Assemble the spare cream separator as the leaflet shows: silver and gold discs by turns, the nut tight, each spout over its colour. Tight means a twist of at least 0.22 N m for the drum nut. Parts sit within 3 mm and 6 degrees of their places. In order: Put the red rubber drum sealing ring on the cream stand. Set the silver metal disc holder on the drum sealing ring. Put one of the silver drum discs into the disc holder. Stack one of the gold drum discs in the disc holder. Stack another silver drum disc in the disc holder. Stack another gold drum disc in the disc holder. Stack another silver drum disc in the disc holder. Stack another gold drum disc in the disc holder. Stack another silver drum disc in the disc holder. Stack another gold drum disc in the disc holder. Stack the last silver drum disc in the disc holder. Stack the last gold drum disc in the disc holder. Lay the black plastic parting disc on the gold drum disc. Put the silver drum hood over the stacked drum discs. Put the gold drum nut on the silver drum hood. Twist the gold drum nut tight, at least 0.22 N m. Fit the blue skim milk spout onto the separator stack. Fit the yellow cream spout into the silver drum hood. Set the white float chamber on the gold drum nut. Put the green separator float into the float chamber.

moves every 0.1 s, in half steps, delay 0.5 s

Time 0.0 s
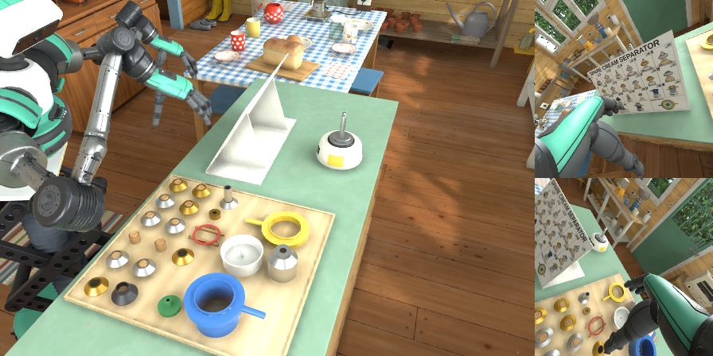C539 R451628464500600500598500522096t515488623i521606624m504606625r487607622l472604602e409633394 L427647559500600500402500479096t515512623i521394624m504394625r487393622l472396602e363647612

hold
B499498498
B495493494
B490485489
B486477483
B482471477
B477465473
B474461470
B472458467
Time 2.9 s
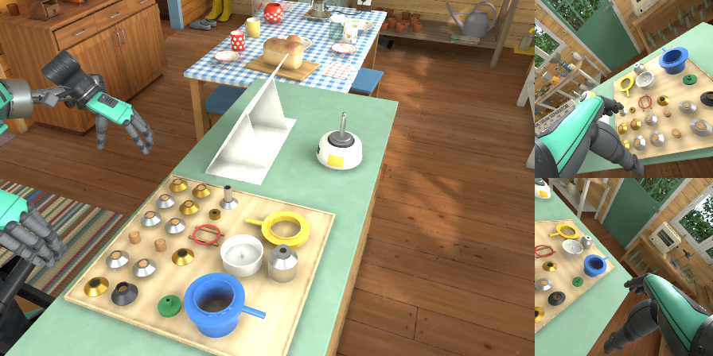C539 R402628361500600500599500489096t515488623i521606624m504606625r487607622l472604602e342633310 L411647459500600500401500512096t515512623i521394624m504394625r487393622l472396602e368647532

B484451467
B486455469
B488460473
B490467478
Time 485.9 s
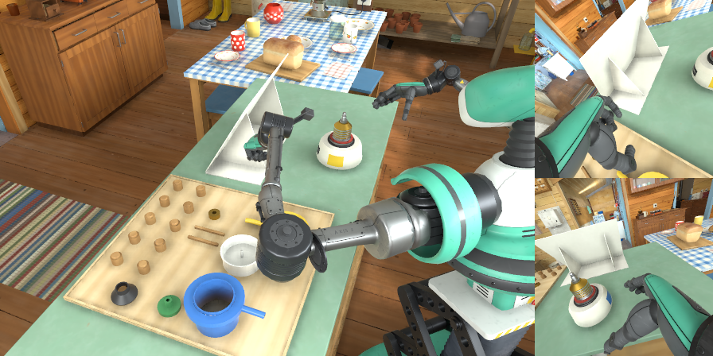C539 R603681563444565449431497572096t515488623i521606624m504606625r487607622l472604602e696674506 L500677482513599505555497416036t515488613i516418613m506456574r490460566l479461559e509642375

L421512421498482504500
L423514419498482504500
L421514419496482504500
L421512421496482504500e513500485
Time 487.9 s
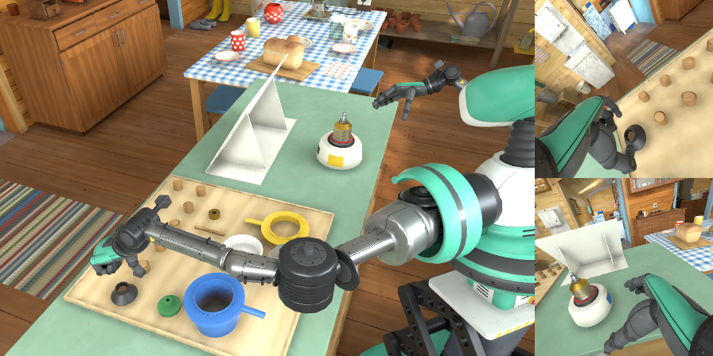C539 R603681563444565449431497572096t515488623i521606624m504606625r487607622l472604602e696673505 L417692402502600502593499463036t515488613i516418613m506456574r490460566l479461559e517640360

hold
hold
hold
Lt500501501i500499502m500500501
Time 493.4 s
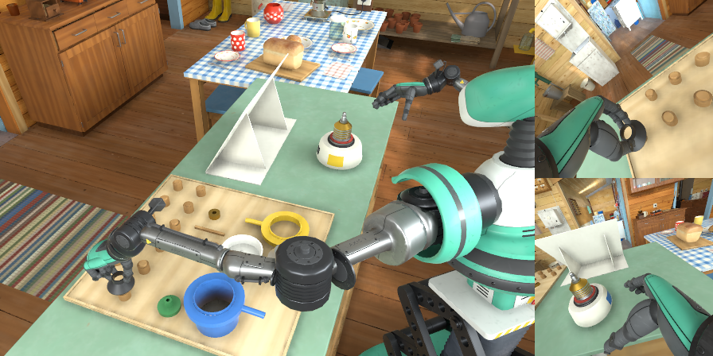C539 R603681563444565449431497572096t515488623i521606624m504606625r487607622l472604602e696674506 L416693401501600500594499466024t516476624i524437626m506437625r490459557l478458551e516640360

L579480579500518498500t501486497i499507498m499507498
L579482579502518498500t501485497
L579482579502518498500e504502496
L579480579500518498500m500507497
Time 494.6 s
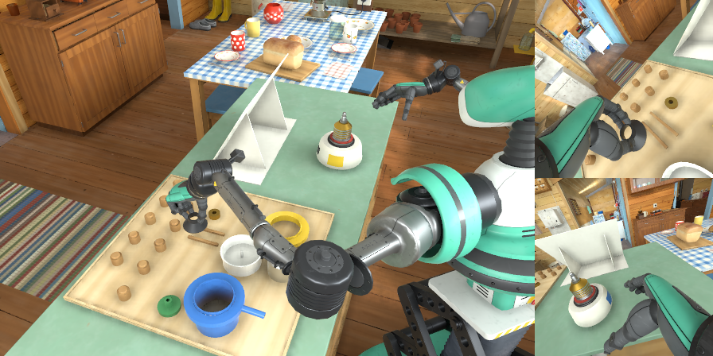C539 R603681563444565449431497572096t515488623i521606624m504606625r487607622l472604602e696674506 L457682441501600500579499439023t516475624i524437626m506437625r490457556l478458551e522636354

L579482579502518498500
L579482579500518498500
L577482579500518498500
L579482579500518498500
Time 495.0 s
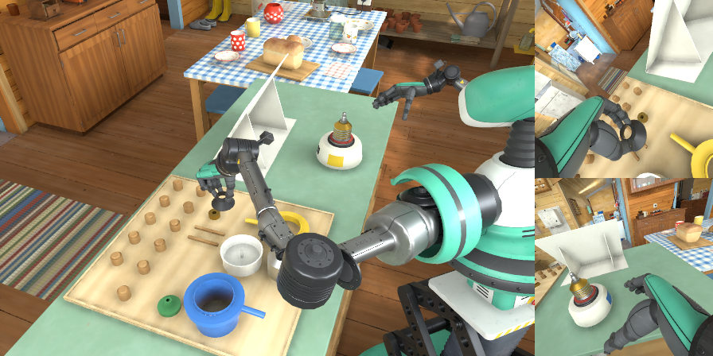C539 R603681563444565449431497572096t515488623i521606624m504606625r487607622l472604602e696674506 L473678457502600500571499429023t516475624i524437626m506437625r490457556l478458551e518637359

L579480579500518500500
L579480581502518500500e476522590
L579482581502516498500
L579480579500516498500
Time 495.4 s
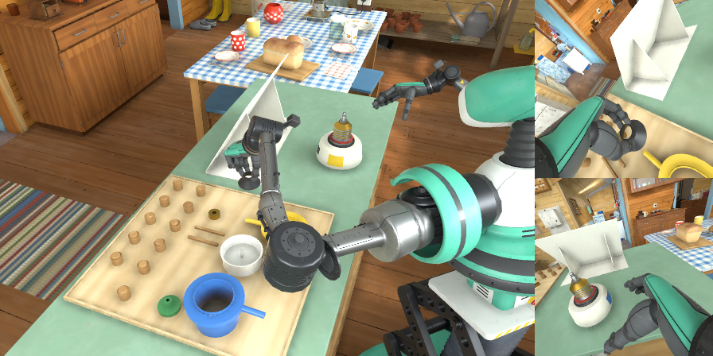C539 R603681563444565449431497572096t515488623i521606624m504606625r487607622l472604602e696674506 L490674473503600500561498421023t516475624i524437626m506437625r490457556l478458551e511640370

L579482579500518500500
L579482579500518500500
L579482579500518500500
L579482579502518500500
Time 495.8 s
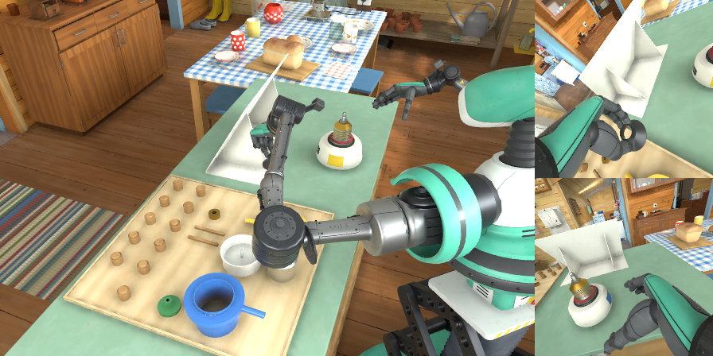C539 R603681563444565449431497572096t515488623i521606624m504606625r487607622l472604602e696674506 L506671490503600500550498414023t516475624i524437626m506437625r490457556l478458551e506646387

L579482579502518500500e524494593
L579482579502516498500
L579480579500516500500
L579482577500518500500
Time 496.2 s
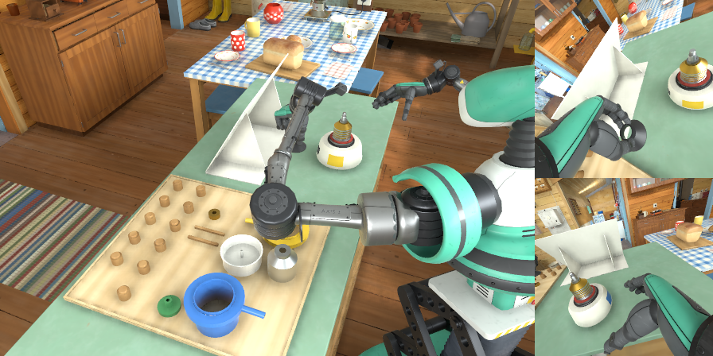C539 R603681563444565449431497572096t515488623i521606624m504606625r487607622l472604602e696674506 L523667506504600499540497408023t516475624i524437626m506437625r490457556l478458551e505649408

L577482577502518500500
L575484575502516498500
L562496562502514500500
L545514545502510500500
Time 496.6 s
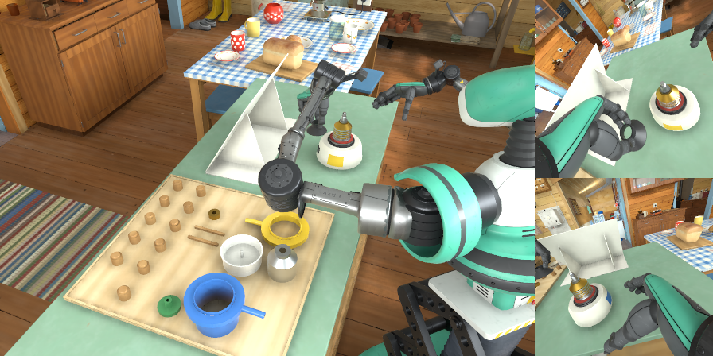C539 R603681563444565449431497572096t515488623i521606624m504606625r487607622l472604602e696674506 L539663522504600498528497404023t516475624i524437626m506437625r490457556l478458551e510648428

L522526523
L507530508e500508500
L500520500
hold
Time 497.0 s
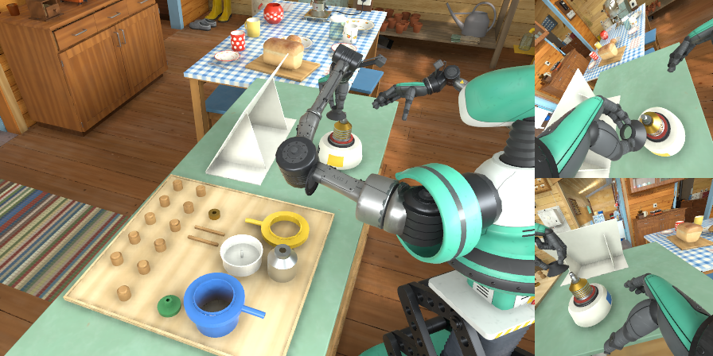C539 R603681563444565449431497572096t515488623i521606624m504606625r487607622l472604602e696674506 L556660538505600497516496401023t516475624i524437626m506437625r490457556l478458551e521646446

hold
hold
hold
L500500498502500502500i498508497
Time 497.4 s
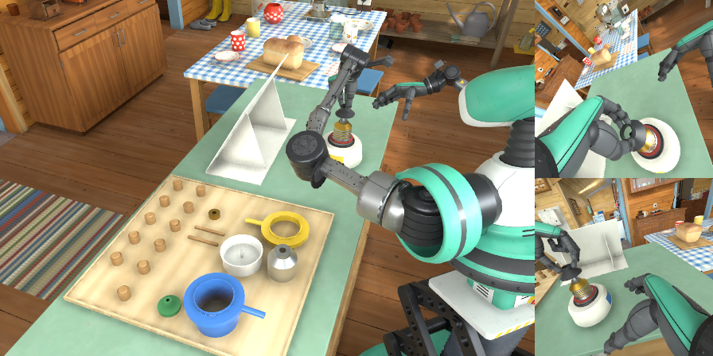C539 R603681563444565449431497572096t515488623i521606624m504606625r487607622l472604602e696674506 L562664544504600497511497401023t516475624i524437626m506437625r490457556l478458551e525647451

L500504496504500504500
L500516496504500506500
L500528496t501488497i499506498m500505498
L500532498502500502500t501490498i499505499m500504499
L500530498
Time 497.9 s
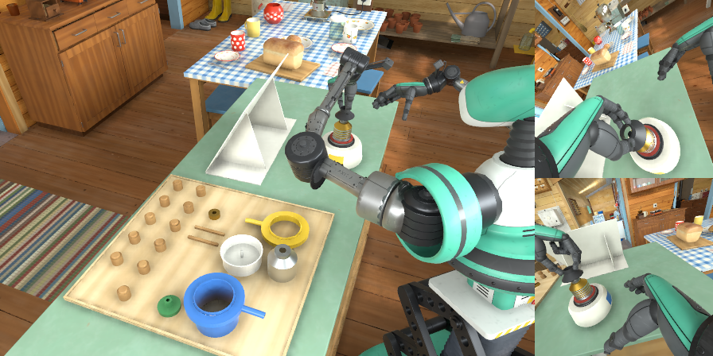C539 R603681563444565449431497572096t515488623i521606624m504606625r487607622l472604602e696673505 L562665544505600498511497401023t516475624i524438626m506437625r490457556l478458551e525647451

L502524500
L500518500t500490498i499506498
hold
L500502498
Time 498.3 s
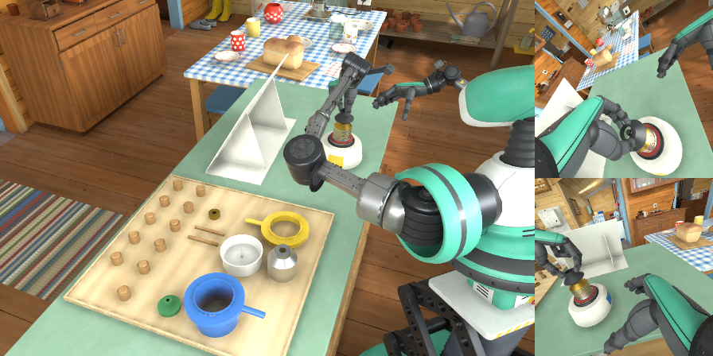C539 R603681563444565449431497572096t515488623i521606624m504606625r487607622l472604602e696673505 L562668544502600500511500401023t516475624i523438625m506437625r490457556l478458551e524649450

hold
hold
L500500500
Lt500495499i500503499m500503499
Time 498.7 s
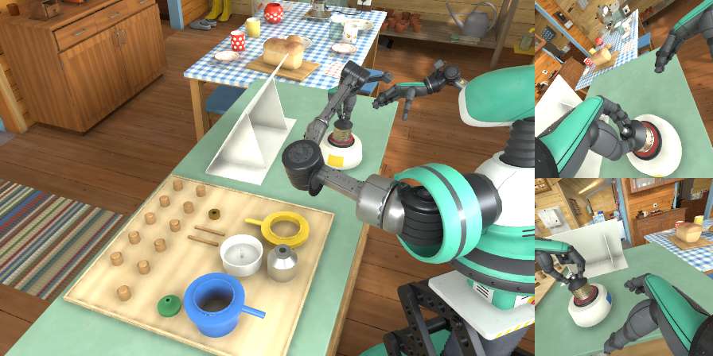C539 R603681563444565449431497572096t515488623i521606624m504606625r487607622l472604602e696673505 L562674544501600501511501401024t516475624i523437626m506436626r490457556l478458551e523652449

Lt500499500i500499500m500500501
Lt500501500m500499500
Lt500502500i500498500m500498500
Lt500502500i500498500m500498499
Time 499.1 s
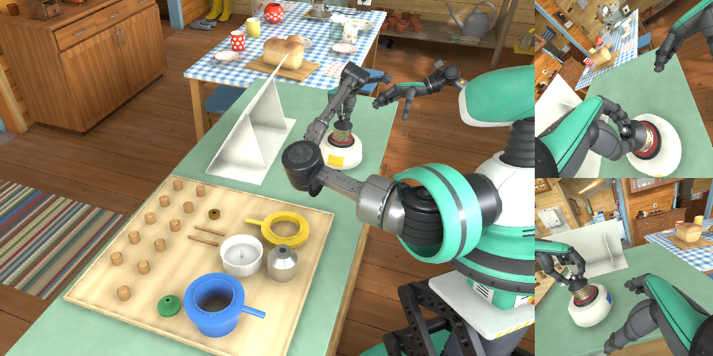C539 R603681563444565449431497572096t515488623i521606624m504606625r487607622l472604602e696673505 L562674544501600501511501401023t515475624i524437625m506437626r490457556l478458551e523652448

Lt500503500i500497500m500497500
Lt500507500i500490500m500490500r500501502l500502502
Lt500512500i500485500m500485500r500502506l501502503
Lt500509500r500501505l501502506
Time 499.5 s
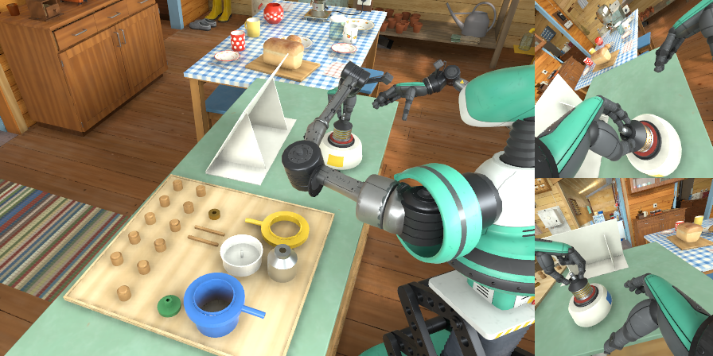C539 R603681563444565449431497572096t515488623i521606624m504606625r487607622l472604602e696673505 L562674544501600501511501401026t515476625i524436626m506436626r490457556l478458551e523652448

Lt500504500r500501503
Lr500500502
Lm501499500r500500502l500500502
L500488500r500500502l500500502
L500470500r500500502
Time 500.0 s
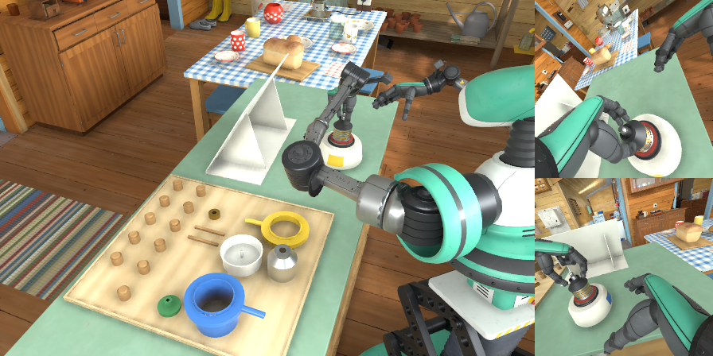C539 R603681563444565449431497572096t515488623i521606624m504606625r487607622l472604602e696673505 L562674544501600501511501401043t515484625i524426626m506425626r490458559l478460553e523652448

L495454488500504500500r500500502
L488450467500508500500
L476460439500512500500r500501501
L464482414500516500500r500501501e449498429
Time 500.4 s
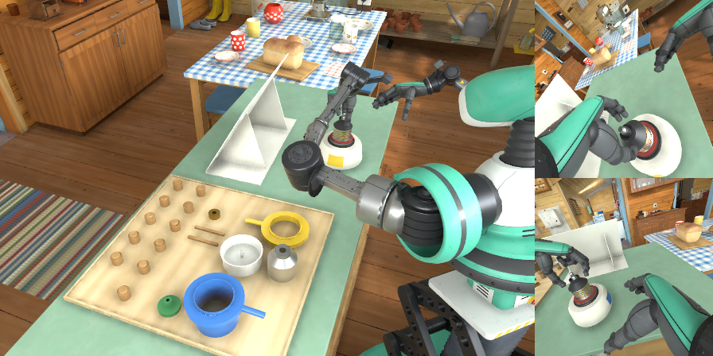C539 R603681563444565449431497572096t515488623i521606624m504606625r487607622l472604602e696673505 L562674544501600501511501401054t515488625i524419626m506419626r490459563l479461558e523652448

L457502401498520500500
L455512397498522500500
L455514397498522500500
L457516397498522500500
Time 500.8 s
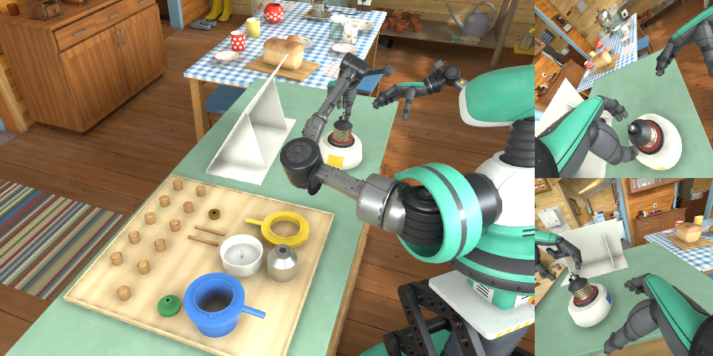C539 R603681563444565449431497572096t515488623i521606624m504606625r487607622l472604602e696673505 L560665540501600501508501400054t515488625i524419626m507418626r490459565l479461559e522649447

L457516395498522498500
L457514395498522498500
L455514397498522498500
L455516397498522500500
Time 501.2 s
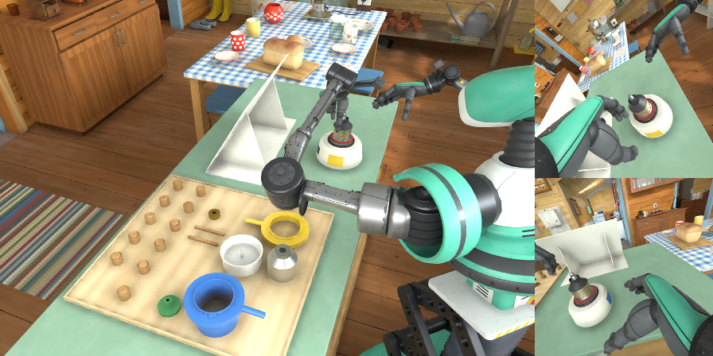C539 R602681563444565449431497572096t515488623i521606624m504606625r487607622l472604602e696674506 L551666520501600501494501400054t515488625i524419626m507418626r490460566l479461559e511650430

L457516395498522500500
L457514395498522498500
L455514397498522498500
L455514397498522498500e551462392
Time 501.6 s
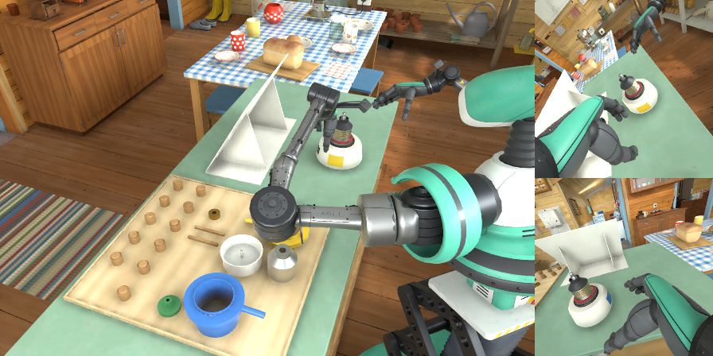C539 R603681563444565449431497572096t515488623i521606624m504606625r487607622l472604602e696674506 L542669499501600501479501402054t515488625i524419626m507418626r490460566l479461559e505651405

L455516397498522500500
L455514397500522500500
L455516395498522500500
L455514395498522498500
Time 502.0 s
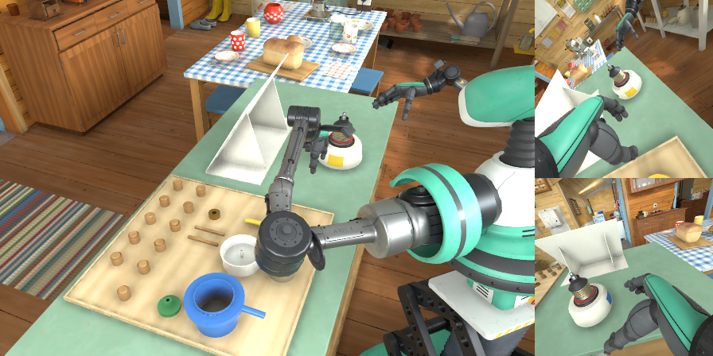C539 R603681563444565449431497572096t515488623i521606624m504606625r487607622l472604602e696674506 L534672480500600500466501406054t515488625i524419626m507418626r490460566l479461559e508642378

L457516397498522498500
L455516397498522500500
L457516399498522500500
L457514401498520500500
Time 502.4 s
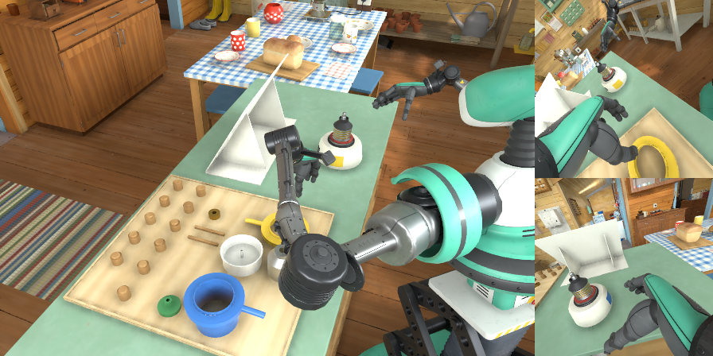C539 R603681563444565449431497572096t515488623i521606624m504606625r487607622l472604602e696673505 L525675459500600500452500412054t515488625i524419626m507418626r490460566l479461559e519636357

L467518420498516498500
L479524449498512498500
L488524477
hold
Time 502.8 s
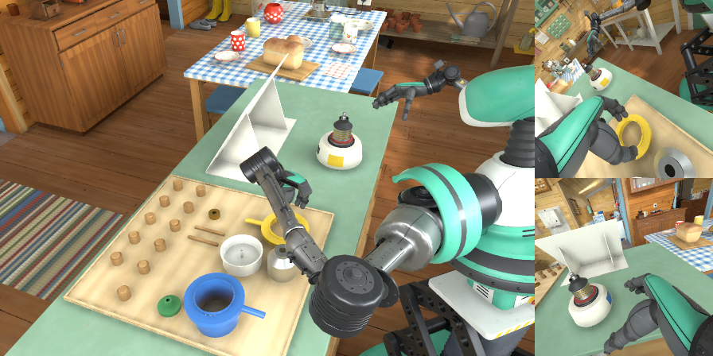C539 R603681563444565449431497572096t515488623i521606624m504606625r487607622l472604602e696673505 L515678436500600500437500422054t515488625i524419626m507418626r490460566l479461559e531635345

hold
hold
L503510490
L505520482
